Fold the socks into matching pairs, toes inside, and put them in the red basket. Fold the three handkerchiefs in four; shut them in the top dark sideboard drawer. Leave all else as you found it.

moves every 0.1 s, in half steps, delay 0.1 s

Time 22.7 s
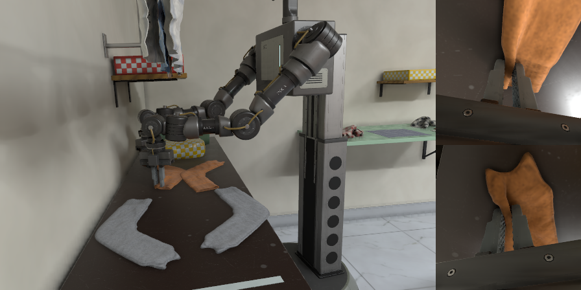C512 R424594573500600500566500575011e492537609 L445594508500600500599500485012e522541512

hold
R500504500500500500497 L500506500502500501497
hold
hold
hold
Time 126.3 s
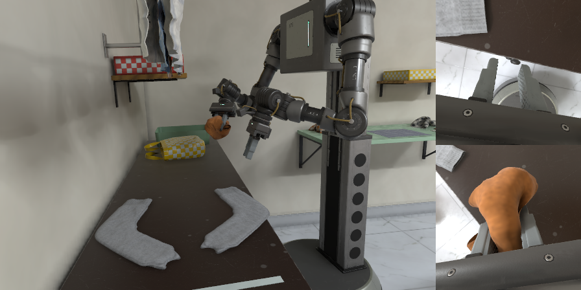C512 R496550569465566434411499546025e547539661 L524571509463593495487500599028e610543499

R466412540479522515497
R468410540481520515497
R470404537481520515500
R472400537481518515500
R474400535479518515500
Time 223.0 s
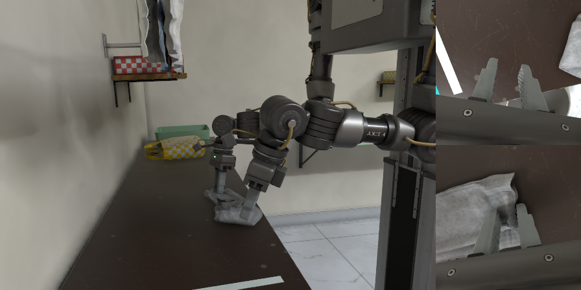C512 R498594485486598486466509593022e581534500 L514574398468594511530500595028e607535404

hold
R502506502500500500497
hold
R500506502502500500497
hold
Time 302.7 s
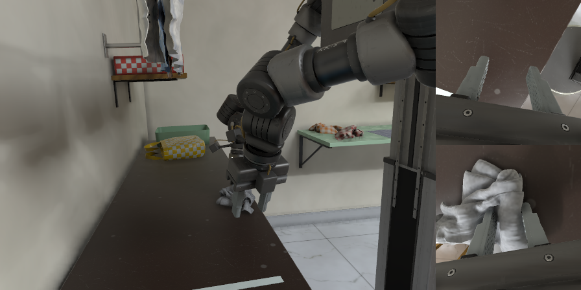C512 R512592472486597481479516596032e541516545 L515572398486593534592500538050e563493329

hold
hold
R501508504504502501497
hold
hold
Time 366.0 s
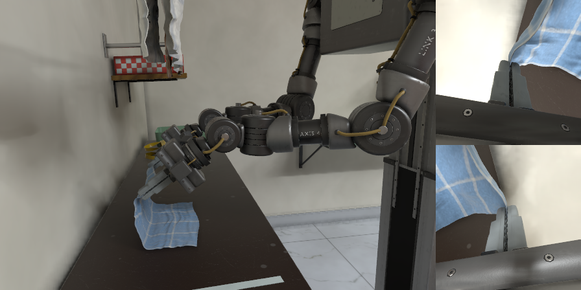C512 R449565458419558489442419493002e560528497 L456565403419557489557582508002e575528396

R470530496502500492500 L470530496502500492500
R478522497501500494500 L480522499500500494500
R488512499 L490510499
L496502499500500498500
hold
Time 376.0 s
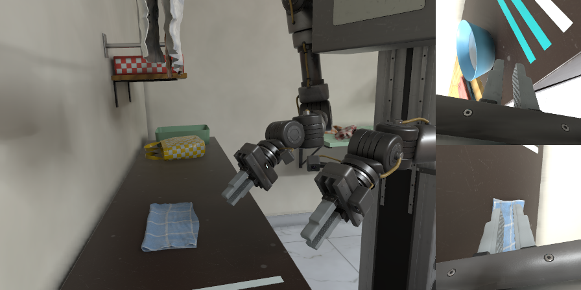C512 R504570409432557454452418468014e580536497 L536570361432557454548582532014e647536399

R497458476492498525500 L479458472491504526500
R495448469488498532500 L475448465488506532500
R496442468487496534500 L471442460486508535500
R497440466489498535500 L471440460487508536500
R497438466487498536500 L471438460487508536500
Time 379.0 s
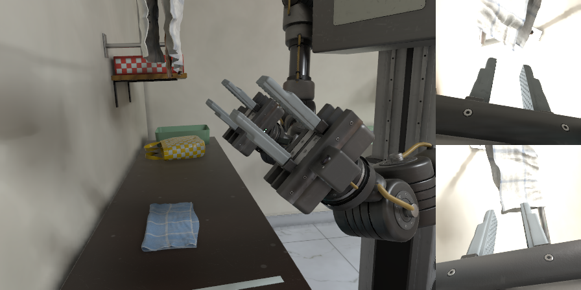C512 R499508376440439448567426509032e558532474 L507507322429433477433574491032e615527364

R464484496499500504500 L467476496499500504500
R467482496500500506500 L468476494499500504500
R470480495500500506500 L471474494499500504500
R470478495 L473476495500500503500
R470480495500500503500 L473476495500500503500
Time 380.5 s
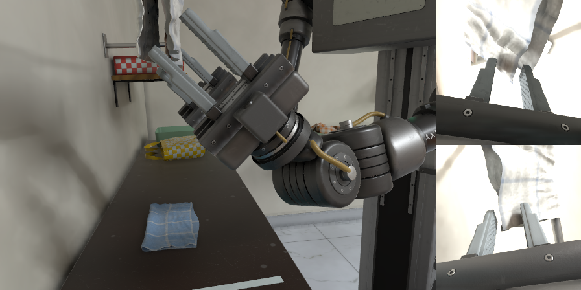C512 R483495369443437448570429509032e544527466 L491493318432430477430571491032e598517361

hold
hold
R500500500500500500497 L500498500500500500497
hold
L500500500500500500497
hold
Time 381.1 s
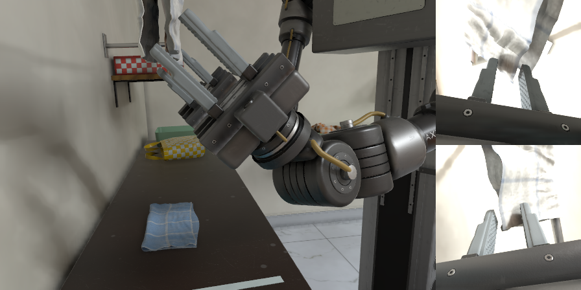C512 R483496369443437448570429509029e544527466 L491493318432430477430571491027e598517361

R500500500500500500497 L500500500500500500497
hold
R502500501500500500497 L500500500500500500497
hold
R502500501500500500497 L502498501500500500497
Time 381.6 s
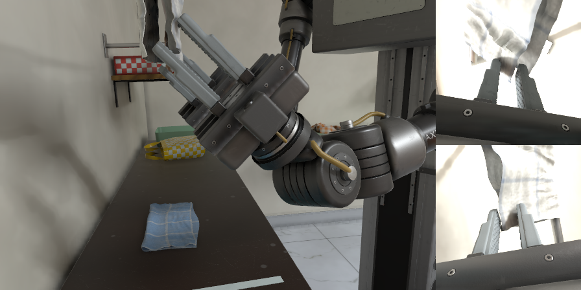C512 R483496369443437448570429509023e544527466 L491493318432430477430571491021e598517361

hold
R499498502499500502497 L500500500500500500497
hold
R500500500500500500497 L500500500500500500497
hold
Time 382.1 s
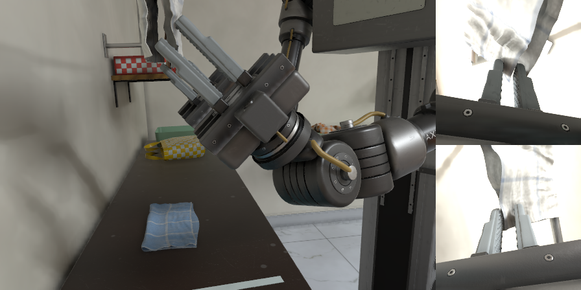C512 R483496369443436448570430509014e544527466 L491493318432430477430571491012e598517361

R500500500500500500497 L502500501500500500497
hold
R500500500500500500497 L500500500500500500497
hold
R500500500500500500497
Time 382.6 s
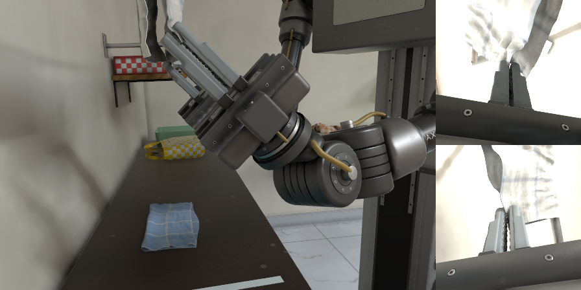C512 R483496369443436448570429509006e544527466 L491493318432430477430571491002e598517361

hold
hold
hold
hold
R500500500500500500507
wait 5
R502500501500500500504 L500500500500500500497
hold
hold
L500498500500500500504
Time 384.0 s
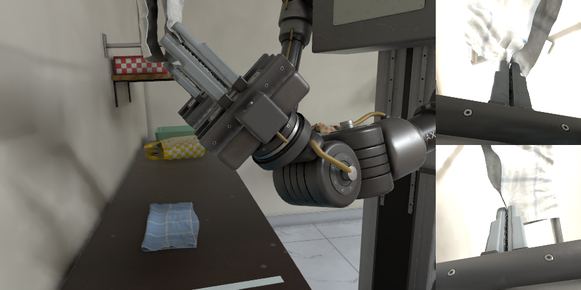C512 R483496369443436448570429509002e544527466 L491493318432430477430571491002e598517361

hold
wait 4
R509500502500500497500 L509502502501500498500
R519502503500500494500 L519504506501500496500
R532504506501500493500 L532506506501500493500
R542504507502500491500 L542506507501500490500
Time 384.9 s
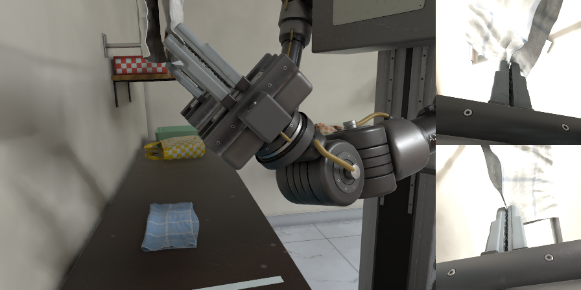C512 R484496370442437448569428509002e546527467 L492493319431431477431572492002e601519361

R546506511502500488500 L546508508501500490500
R546506511502500488500 L546510511501500490500
R545512509502500488500 L543510508501500490500
R543516508503500487500 L540510508502500488500
R540520505502500488500 L535508506501500490500
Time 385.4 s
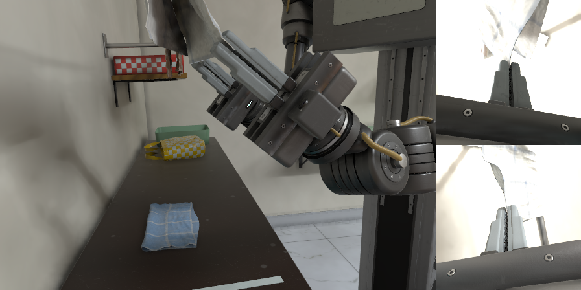C512 R495496372436443448562422509002e555531471 L504495321425438476438578492002e620526359

R532508506501500493500 L527506505501500493500
R516500503 L516502503
hold
hold
hold
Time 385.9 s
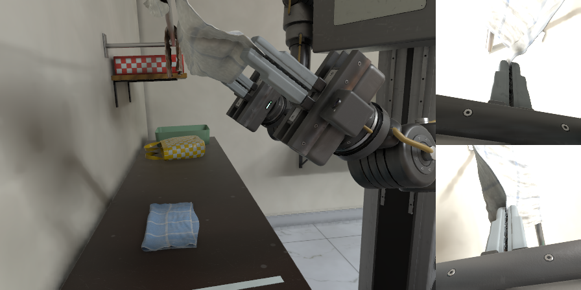C512 R501498373434447447559419508002e559532472 L509496322422442476442581492002e625527358

hold
hold
hold
hold
hold
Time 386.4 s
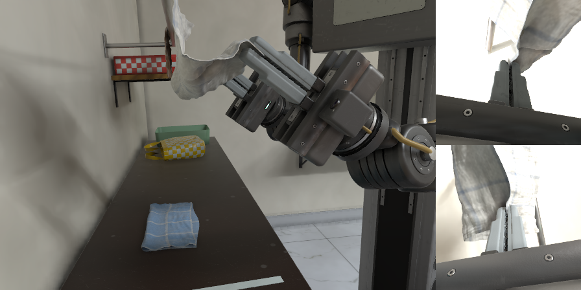C512 R501498373434447447559419508002e559532472 L509496322422442476442581492002e625527358

hold
hold
hold
hold
hold
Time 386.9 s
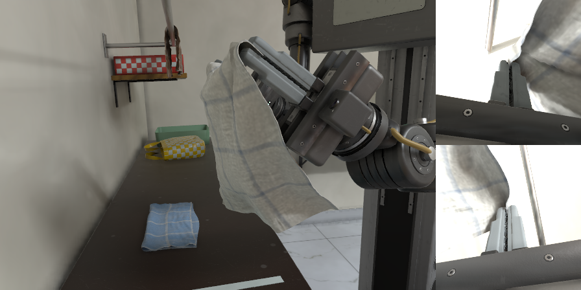C512 R501498373434447447559419508002e559532472 L509497322422442476442581492002e625527358

hold
hold
hold
hold
hold
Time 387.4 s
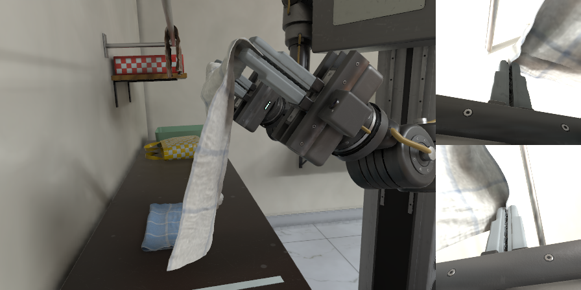C512 R501498373434447447559419508002e559532472 L509497322422442476442581492002e625527358

hold
hold
hold
hold
hold
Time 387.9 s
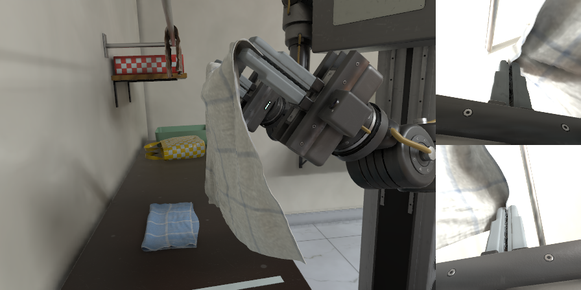C512 R501498373434447447559419508002e559532472 L509497322422442476442581492002e625527358

hold
hold
hold
hold
R507504504501498493500 L513506500501496496500
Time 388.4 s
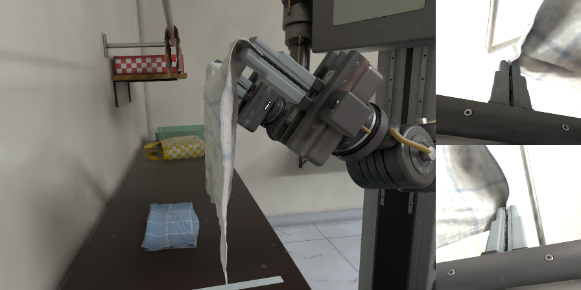C512 R501498373434447447559419508002e559532472 L509497322422442476442581492002e625527358

R513510506502494488500 L526512501502494488500
R522516511504490483500 L544520504504488483500
R530520515505486478500 L559524505505484478500
R531522516505486473500 L564528508506482474500
R530524515505486473500 L564528508506484474500
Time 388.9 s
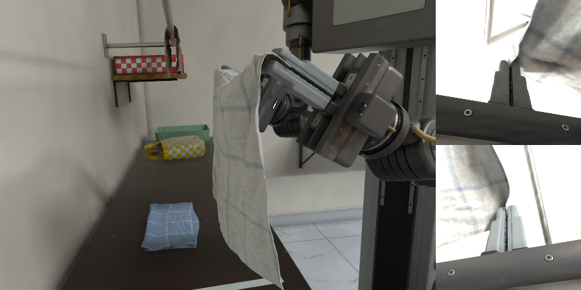C512 R504501375432456442549413509002e562533478 L516500322419451468451587491002e635530360

R531524510505486475500 L563528506506484474500
R530524508505484475500 L563528506506482474500
R532524506505484475500 L562526508507482477500
R532524506507484477500 L563526509510482479500
R533524504510484479500 L565524510508482481500
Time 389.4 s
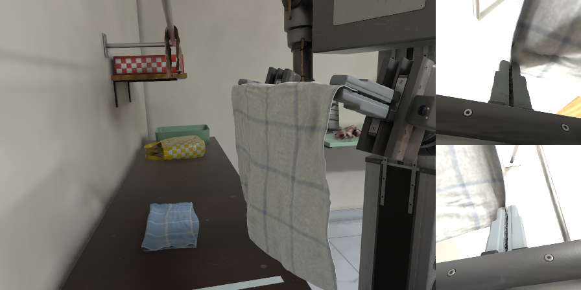C512 R513508377433476430525404510002e568536487 L534508324416474453475597491002e656532367

R533524504511482481500 L565524513510482482500
R533522504511482481500 L565524516510482482500
R533524504510484482500 L564524518510482482500
R533524504510484482500 L564522520511480481500
R531524503510484482500 L564522520510482482500
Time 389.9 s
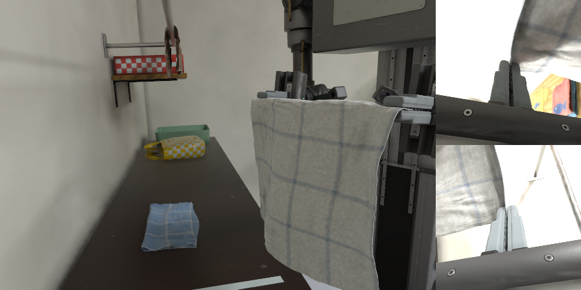C512 R521513378440491420509400504002e569536493 L548513328420490441491599496002e665533377

R526518504509486484500 L553518519507484485500
R519514503506490487500 L538514514505488488500
R510508501504494493500 L520506507
hold
hold
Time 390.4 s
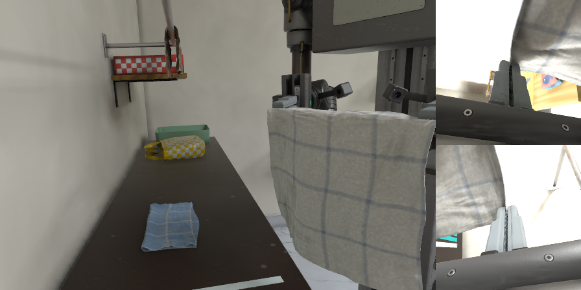C512 R527517379449503414497400498002e568536497 L560517332427503432503600502002e670533390

hold
L500500500
hold
hold
hold
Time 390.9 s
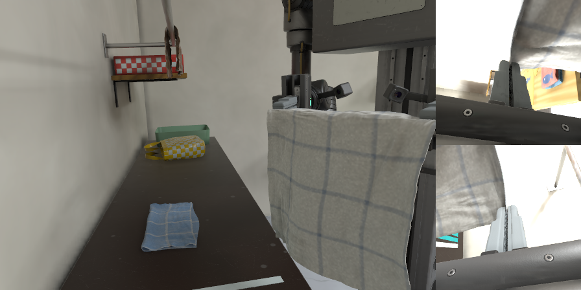C512 R527517378449503414497400498002e568536497 L560517332427503432502600502002e670533390

hold
B499500501
B492500509
B479500524
R506496502 B465499540
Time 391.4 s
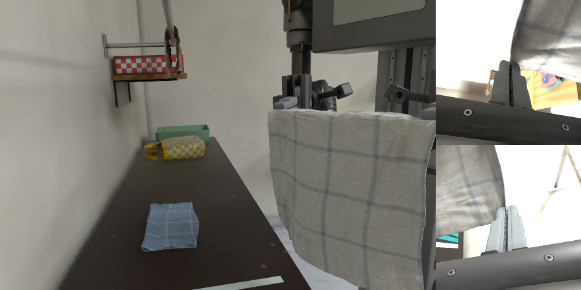C512 R529518378451504413497400498002e570536498 L563518332428503430503600502002e675533394

R512494505499500501500 L514494505 B453498553
B444497563
R507496504 B439496568
B439496568
L498500501 B442496564
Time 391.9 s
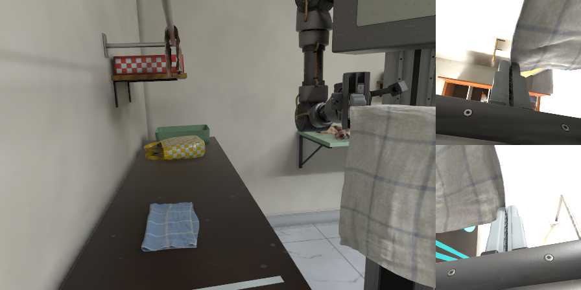C512 R571517378471503404498400498002e584536504 L614517341445503416502600502002e710533427

L497500499502498499500 B446497558
L496502498 B455498549
B466498537
B480499523
R491504495 L493502495 B493499505
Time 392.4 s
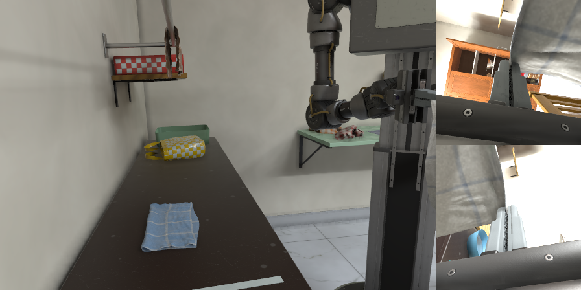C512 R603517386488503401499400497002e592536511 L652517357461503408501600503002e728533454

L489504492 B500499492
B501499482
B501499471
R501498506 L503496505498502501500 B500499461
B500499452
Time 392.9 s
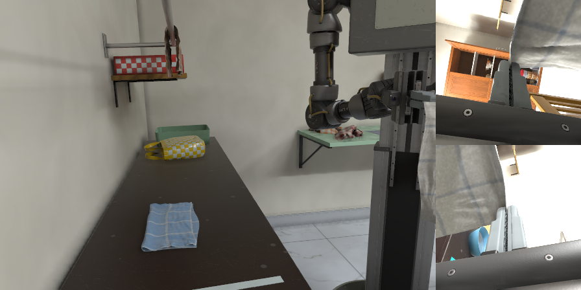C512 R599518388485503401498400497002e593536515 L647518358458504409502600503002e727533453

R497500502 L497500499 B499499444
B500499436
R496500501500502500500 B500499430
B500499424
B500499421
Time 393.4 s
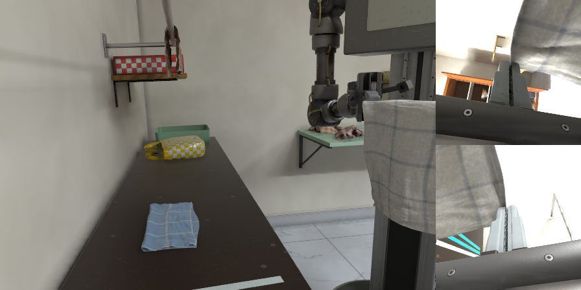C512 R574517406461503408498400498002e600536532 L613517365437503423502600502002e713533435

B500499420
L500500500 B499499419
B499499419
B499499421
B500499425
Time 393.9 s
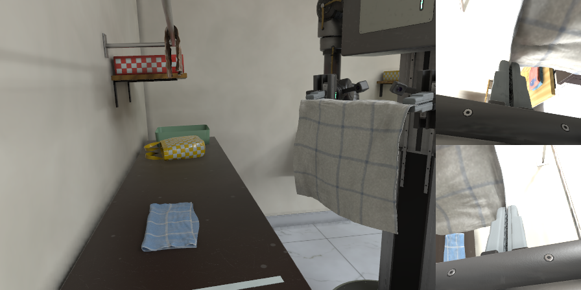C512 R551517435435503424497400499002e613536547 L576517384416503445503600502002e692533421

B500499431
B499499438
B499499445
B499499453
R502500501 B499499463
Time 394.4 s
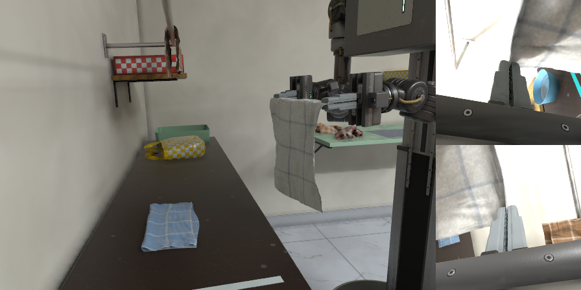C512 R540517460420503440497400499002e623536554 L553517404407503465503600501002e677533416

R501500498 L502500499 B499499473
B500499483
L503500497 B501499493
R500500498 L501500496 B510499500
B526499502
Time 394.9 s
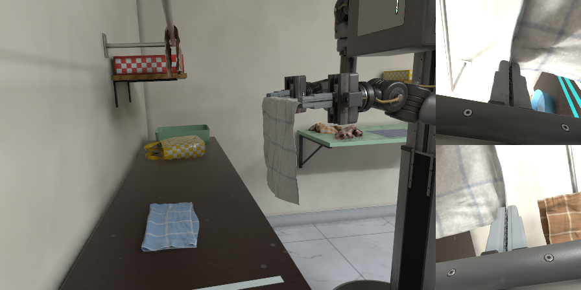C512 R537517471415503448497400500002e628536557 L545517414404503473503600501002e668533414

R494504501 B541500508
B548500513
L486506497500498498500 B548501511
B538501510
B521501509
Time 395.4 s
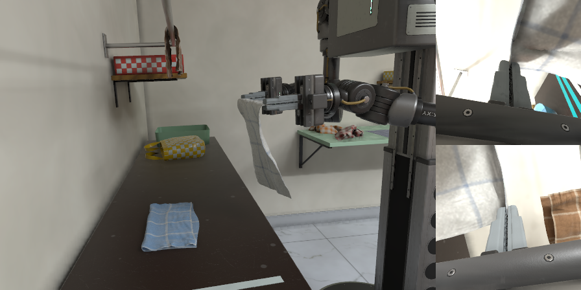C512 R513518468414504448496400500002e605536554 L521518412404504474504600501002e645533412

L518492502
hold
R508496502500500500500
hold
hold
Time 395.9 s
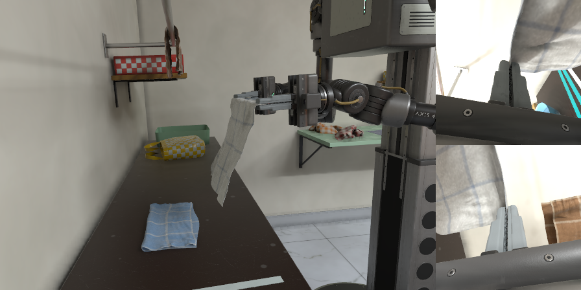C512 R513517466415503447497400499002e603536553 L522517410404503472503600501002e645533412

hold
hold
hold
hold
hold
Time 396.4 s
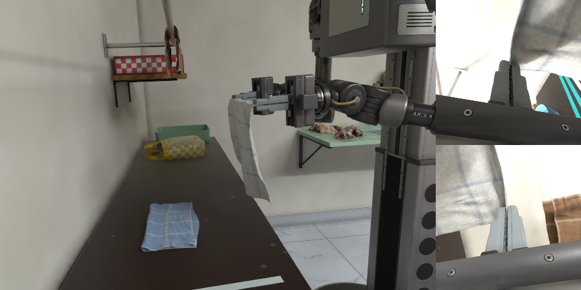C512 R512517467415503447497400499002e603536554 L521517410404503472503600501002e644533412

hold
B500500500
hold
hold
hold
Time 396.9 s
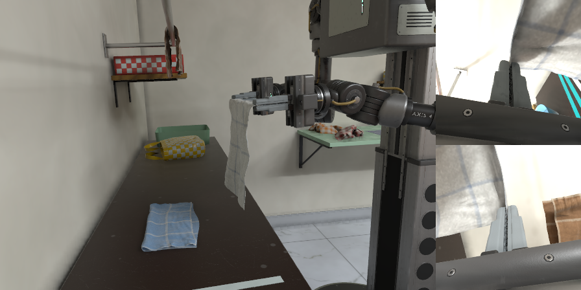C512 R512517467415503447497400500002e603536554 L520517410404503472503600501002e644533412

hold
hold
hold
hold
hold
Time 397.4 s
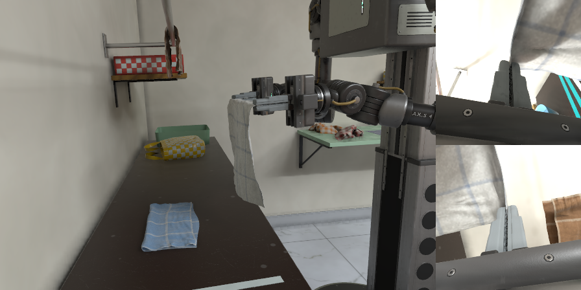C512 R512517467415503447496400500002e603536554 L520517410404503472503600501002e644533412

R500500500 L500500500
hold
hold
hold
hold
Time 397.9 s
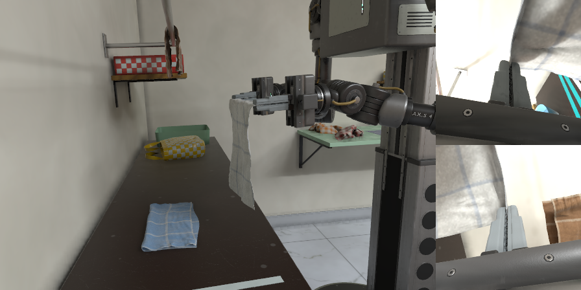C512 R512517467415503447497400500002e603536554 L520517410404503472503600501002e645533412

hold
hold
hold
hold
hold
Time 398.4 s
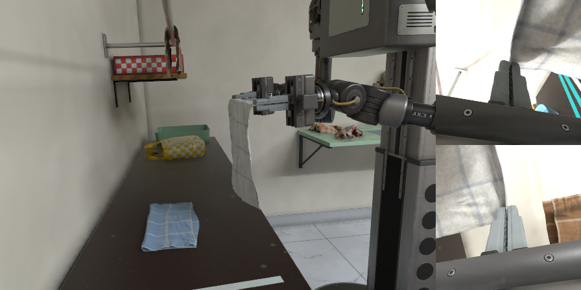C512 R512517467415503447496400500002e603536553 L520517410404503472503600501002e645533412

hold
hold
hold
hold
hold
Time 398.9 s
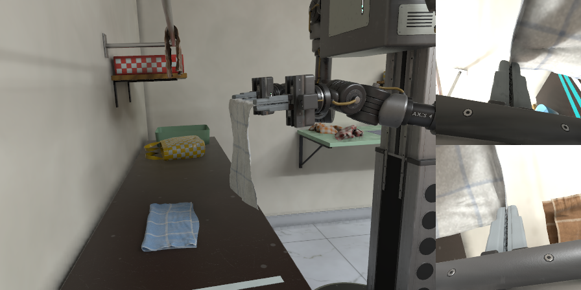C512 R512517467415503447496400500002e603536553 L520517410404503472503600501002e645533412

hold
hold
hold
hold
hold
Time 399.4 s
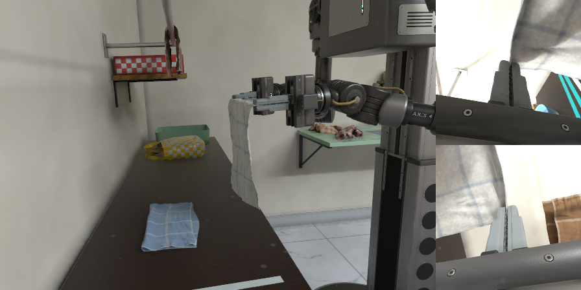C512 R512517467415503447496400500002e603536553 L520517410404503472503600501002e645533412

hold
hold
hold
hold
hold
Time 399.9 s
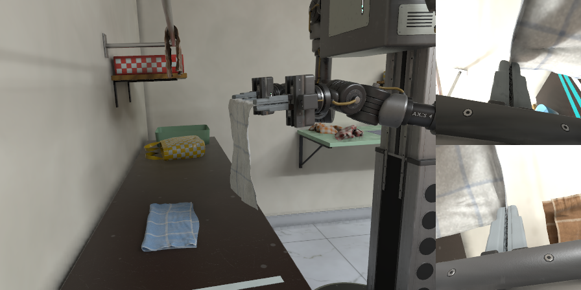C512 R512517467415503447496400500002e603536553 L520517410404503472503600501002e645533412

hold
hold
R508506502501500496500 L506506499501500496500
R516516502502500492500 L514514501502500492500
R524526504501500488500 L522526501501502488500
